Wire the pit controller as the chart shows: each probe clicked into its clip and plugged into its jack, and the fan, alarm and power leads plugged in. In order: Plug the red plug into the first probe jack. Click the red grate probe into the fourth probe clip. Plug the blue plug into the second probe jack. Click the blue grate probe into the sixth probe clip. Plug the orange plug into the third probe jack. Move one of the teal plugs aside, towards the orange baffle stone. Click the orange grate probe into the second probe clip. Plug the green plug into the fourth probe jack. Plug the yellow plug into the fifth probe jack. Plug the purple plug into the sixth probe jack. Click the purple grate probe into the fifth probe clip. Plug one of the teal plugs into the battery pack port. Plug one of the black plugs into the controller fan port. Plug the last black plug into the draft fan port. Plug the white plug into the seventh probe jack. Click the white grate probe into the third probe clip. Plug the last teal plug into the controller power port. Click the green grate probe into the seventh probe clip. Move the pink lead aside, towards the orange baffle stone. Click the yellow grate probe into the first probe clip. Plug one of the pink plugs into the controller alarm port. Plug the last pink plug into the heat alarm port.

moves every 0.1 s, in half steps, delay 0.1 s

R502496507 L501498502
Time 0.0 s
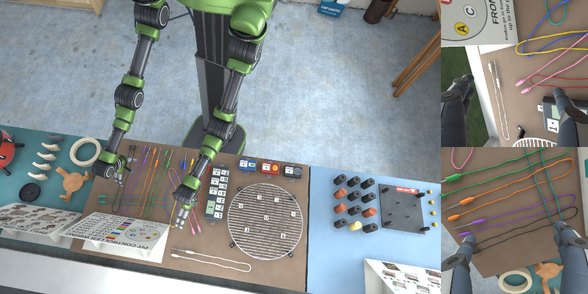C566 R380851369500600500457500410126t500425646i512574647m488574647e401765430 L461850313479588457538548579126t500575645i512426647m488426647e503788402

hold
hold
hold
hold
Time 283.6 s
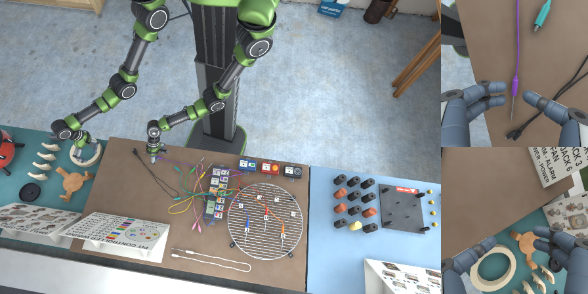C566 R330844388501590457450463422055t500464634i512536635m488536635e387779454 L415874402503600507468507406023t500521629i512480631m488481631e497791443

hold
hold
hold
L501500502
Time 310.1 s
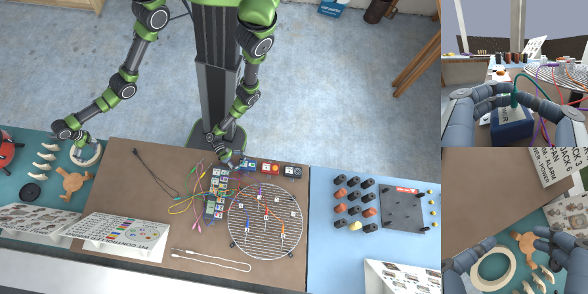C566 R330844388501590457450463422055t500464634i512536635m488536635e387779454 L537869388591501459459508409002t500509626i512491629m488490630e539801458

L505508503
L505510503
L505512503
L503512503
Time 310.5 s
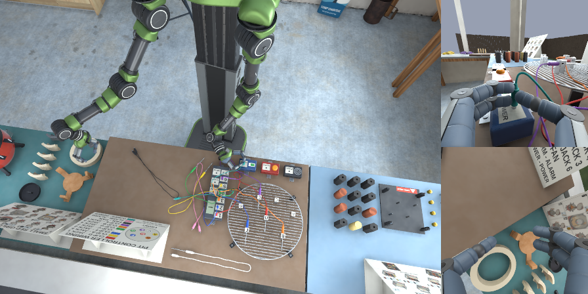C566 R330844388501590457450463422055t500464634i512536635m488536635e387779454 L537870388591503459459507409002t500510626i512491629m488490630e539801458

L505514503
L505516503
L506518501
L506514501
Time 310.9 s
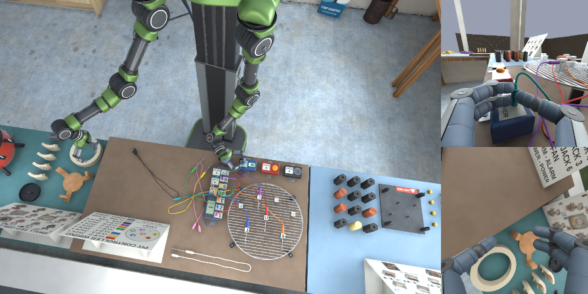C566 R330844388502590457450463422055t500464634i512536635m488536635e387779454 L537871388591503459459507409002t500510626i512491630m488490630e538801457

L506514501
hold
hold
hold
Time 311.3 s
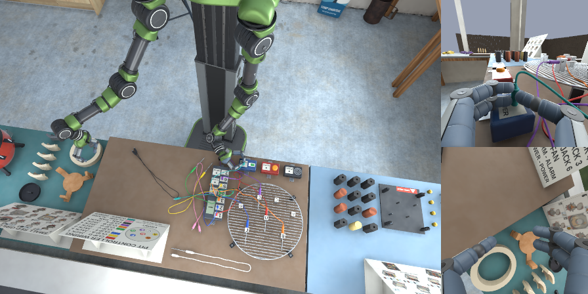C566 R330844389502590456450463422055t500464634i512536635m488536635e387779454 L537871388591502459459507409002t500510626i512491630m488490630e537801457

L504506501t500493496i500507497m500508496
L502502500500500502500t500498499i500503499m500503499
L502500500t500501500i500499500m500499500
Lt500502500i500498500m500498500
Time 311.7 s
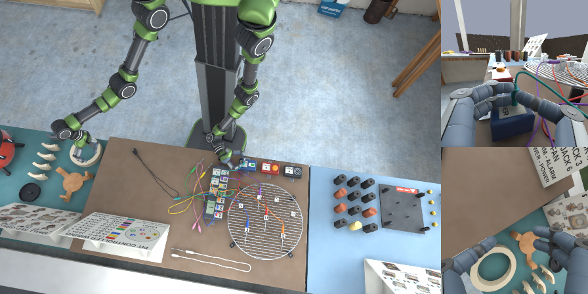C566 R330844388502590457450463422055t500464634i512536635m488536635e387779454 L537871388591503459459507409002t500510626i512491630m488490630e538801457

Lt500504500i500496500m500496500
Lt500505500i500495500m500495499
Lt500507502i500491501m500492500
Lt500506502i500490501m500494500
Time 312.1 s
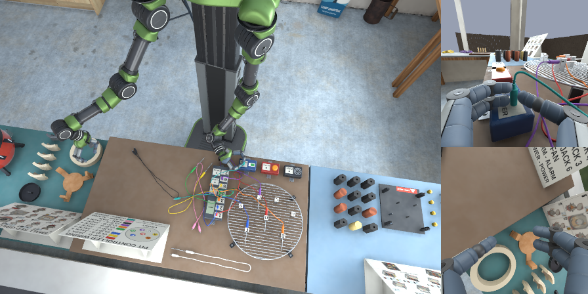C566 R330844388501590457450463422055t500464634i512536635m488536635e387779454 L537871388591503459459506409010t500514626i512487629m488486630e538801457

Lt500505502i500494501
R502502515500500502500t500508495i500492495m500491495 L489496510t500503502i500498501
R501508537497502503500t500512495i500488495m500488495 L467492525
R502518571494506507500t500511496i500489496m500488496 L450472549i500501500
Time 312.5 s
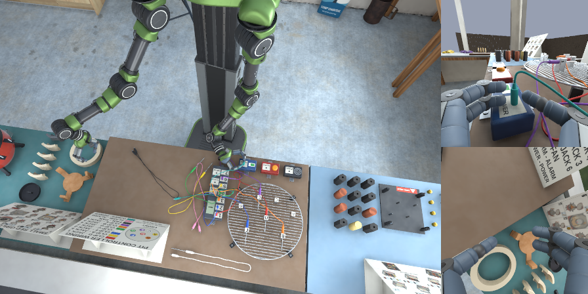C566 R330844389501590456450463422047t500467632i512532633m488532633e387779454 L536871389591503459459506409022t500520629i512480631m488481630e538801457

R501524608493508511500t500507499 L442444580
R504528635493512513500t500505500i500495500m500495500 L448424588497490512500
R509528651495514513500t500505500i500495500m500495500 L461418573495474536500
R512526656499516512500t500504498i500497499m500497499 L470424544491458560500
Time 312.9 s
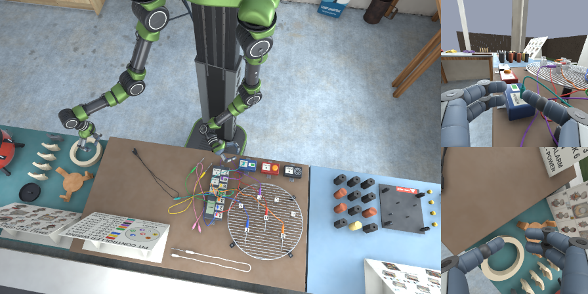C566 R329848406494588453449457426028t500477630i512523631m488522631e394788466 L526863400592506460460504408023t500520630i512481631m488481630e542801459

R512526654501518511500t500502500i500497500m500498500 L476432521488446578500
R512524654504520507500t500504499i500497499m500497499 L478438505486438585500
R512524654507524506500t500499501i500500501m500500501 L480440497484434587500
R512524654509524504500t500499500i500499500 L485438494483432589500
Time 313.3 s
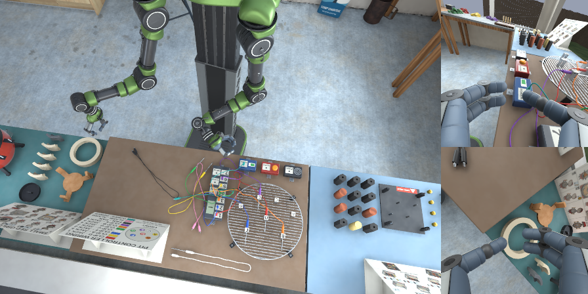C566 R330852431485588455444455431021t500481629i512519630m488519630e406796480 L522853404589543486491487401022t500520630i512481631m488481630e548800461

R514524656510526502500m500501500 L489436493483432589500
R513524652510528501500t500499500 L492434490483432589500
R513524650513528499500 L495432488481430588500
R510520629511526499500 L496428484481426590500
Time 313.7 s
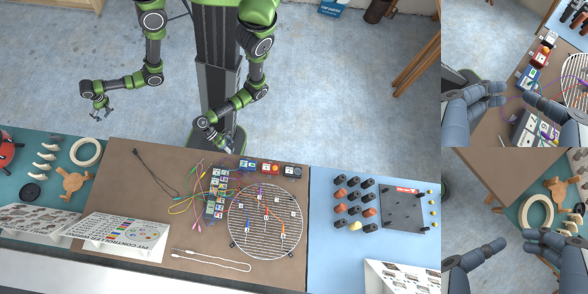C566 R331856453478589460436457437022t500480629i512519631m488519630e415799488 L520845403563577507531484406022t500520630i512481631m488481630e550800465

R510516600509520498500 L497424481479424590500
R506510566506512500500 L500420477479422590500
L504418476479420590500
L506424477480428579500
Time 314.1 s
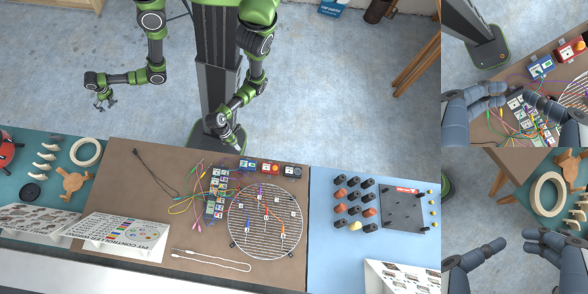C566 R332859471475591468428460443022t500479629i512519631m488520630e419800491 L517832400505599512574504433022t500520630i512481631m488481630e549799472

L507438481484442562500
R501498502500502500500 L505458487490462541500
L503478495495480521500
hold
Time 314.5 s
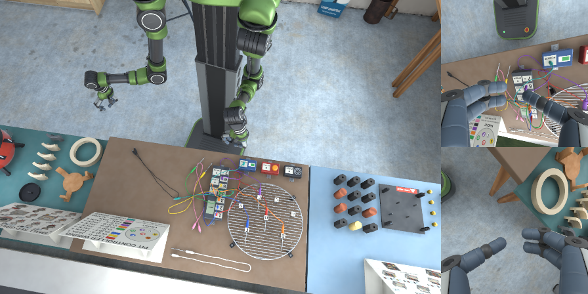C566 R332859473474591469428460443022t500479629i512519631m488520630e419800491 L517823397470595500586527458022t500520630i512481631m488481630e545798479

hold
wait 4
L502502499
hold
hold
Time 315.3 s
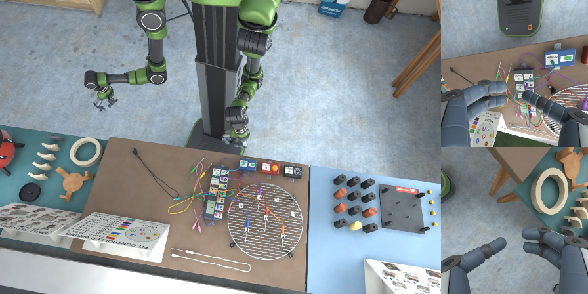C566 R332859473474591469427460444022t500479629i512519631m488520630e419800491 L517822396468595499587529459022t500520630i512481631m488481630e545798480

hold
hold
B501501503
B505506512
B511513525
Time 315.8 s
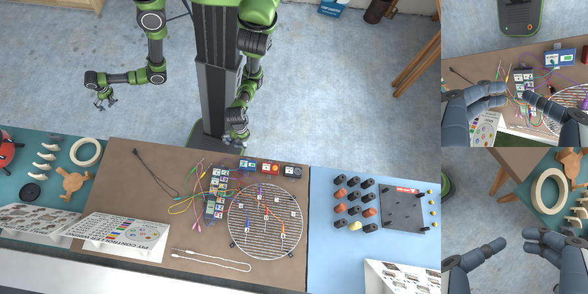C566 R332859472474591469427460444022t500479629i512519631m488520630e419800491 L517823396468595499587529459022t500520630i512481631m488481630e545798480

B517520538
R508496492 B521527549
B525533559
B528536567
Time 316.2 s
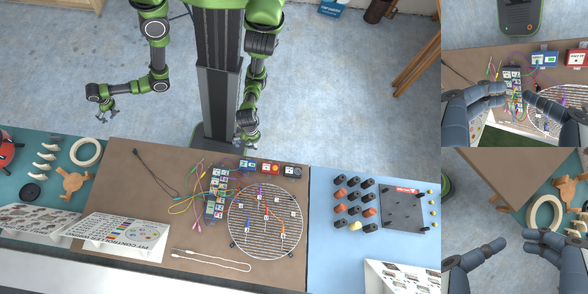C566 R341860447478591466434460436022t500479629i512519631m488520630e426800475 L533822391469595495591528469022t500520630i512481631m488481630e551798477

L504500501 B530539572
B531541575
B531541576
B530540574
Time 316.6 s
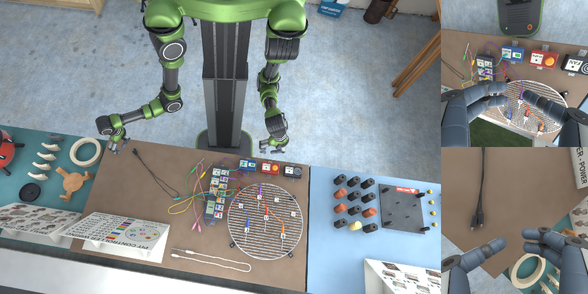C566 R367860398486592462449461424022t500479629i512519631m488520630e444800444 L566823384470595489595529489022t500520630i512481631m488481630e566798473

B528538569
B526534562
B522528554
B518523544
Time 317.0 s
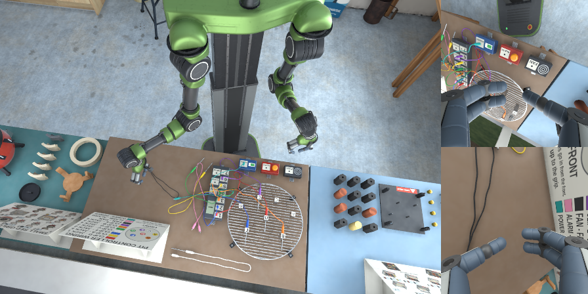C566 R402859358494592460466461415022t500479629i512519631m488520630e467800419 L600823386473595483595529509022t500520630i512481631m488481630e581798472

B513516531
B508509518
hold
hold
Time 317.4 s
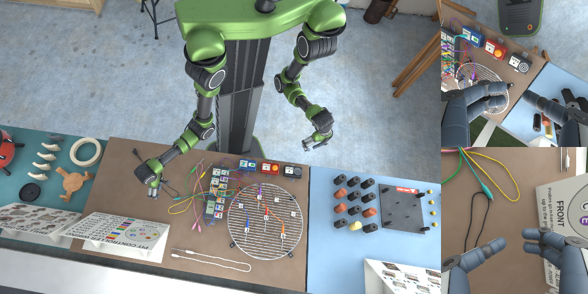C566 R421859342497592460475460412022t500479629i512519631m488520630e480800409 L615823389474595480594529518022t500520630i512481631m488481630e588798474

hold
hold
hold
hold
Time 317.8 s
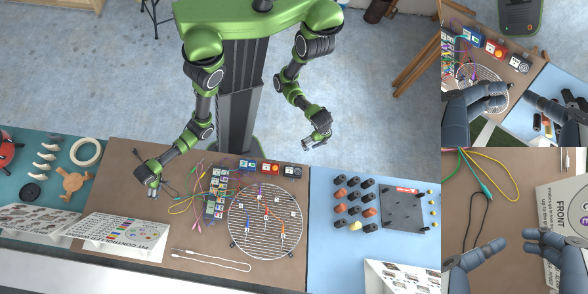C566 R421860342498591460475460412022t500479629i512519631m488520630e480800408 L614822390475595480594529518022t500520630i512481631m488481630e588798473

hold
hold
hold
R483504525502506500500
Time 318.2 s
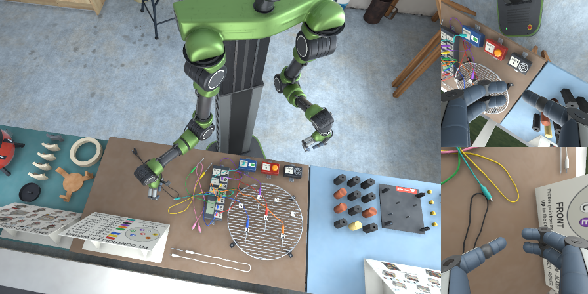C566 R421859341498591460475460412022t500479629i512519631m488520630e480800408 L615823389475595480594529518022t500520630i512481631m488481630e588798473

R467512549506512500500
R443520585513520499500
R424528611516528500500
R411530630521532499500
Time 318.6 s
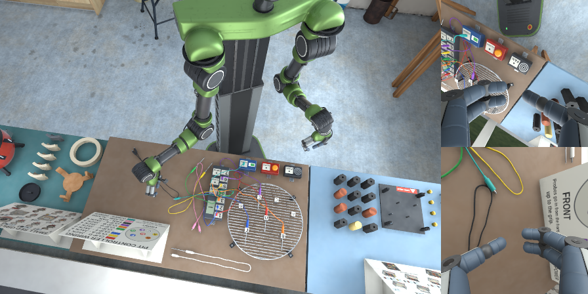C566 R417861348496593462470463412022t500479629i512519631m488520630e479800409 L615823389475595480594529518022t500520630i512481631m488481630e588798473

R404532639521534497500
R404532642522534495500
R403532644522534493500
R405530645522532493500
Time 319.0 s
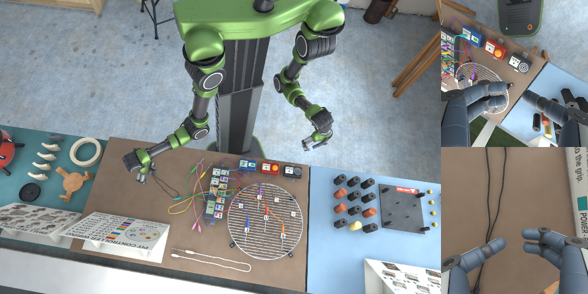C566 R401866369492596474454473415023t500479629i512519631m488520630e473799409 L615823389475595480594529518022t500520630i512481631m488481630e588798473

R407528645523532491500
R409524644521528491500
R415520637520526493500
R432514613516520494500
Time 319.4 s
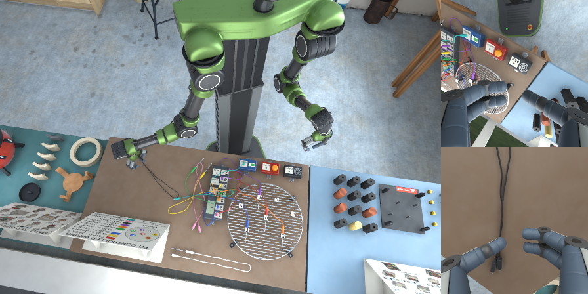C566 R386872392493599486439485422023t500479629i512519631m488520630e460796409 L615823389475595480594529518022t500520630i512481631m488481630e588798473

R452508583512514495500
R475502549507508498500
R490500524
hold
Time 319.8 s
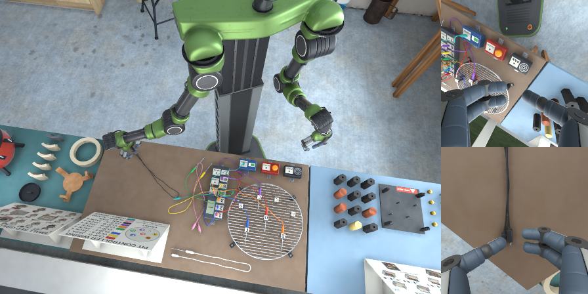C566 R376874407496600494431492428023t500479629i512519631m488520630e448791411 L615822389475595480594529518022t500520630i512481631m488481630e588798473

hold
hold
hold
hold
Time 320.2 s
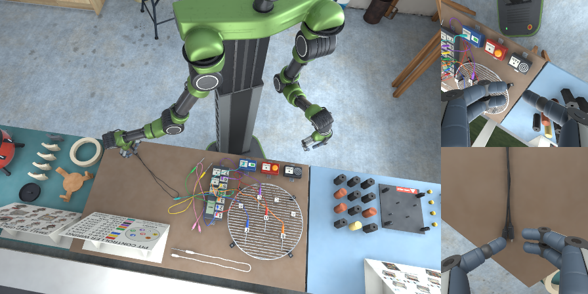C566 R376874408495600495431493428023t500479629i512519631m488520630e447790411 L615823389475595480594529518022t500520630i512481631m488481630e588798473

hold
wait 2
R502504500 L502504500
R502514500e498514500 L502516500e500514500
R502524500e498526500 L501526502e500528500
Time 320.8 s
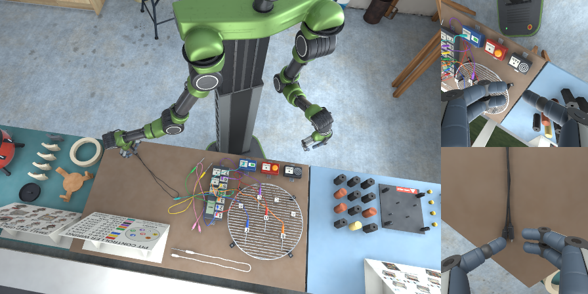C566 R376874408495600495431493428023t500479629i512519631m488520630e447790411 L615823389475595480594529518022t500520630i512481631m488481630e588798473

R502528500e500532500 L501530502e500532500
Re500524500 Le500524498
hold
hold
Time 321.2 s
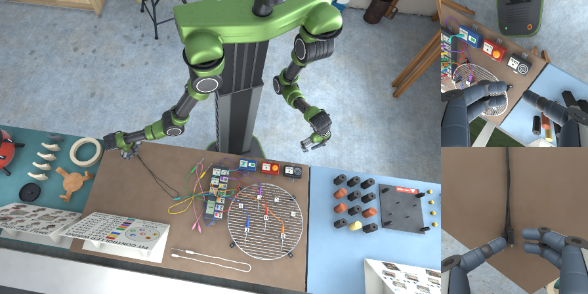C566 R376878408495600495431493428023t500479629i512519631m488520630e447794411 L615827389475595480594529518022t500520630i512481631m488481630e588802473

hold
hold
R494500507
R488502514
R478504521500502500500
